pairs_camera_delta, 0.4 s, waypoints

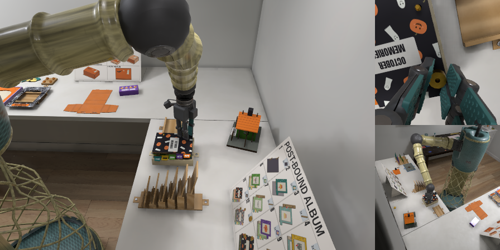R -9 29 1027, 1 78 63, 56 -52 64, 21. Base. Camera 1603, -1 -78 -63

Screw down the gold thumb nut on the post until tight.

position x=+1 y=-1 z=+1 rotation rx=+0.4 ry=+37.4 rz=+30.3 grip=-3 | base forward=+0 left=+0 turn_left=+0.0
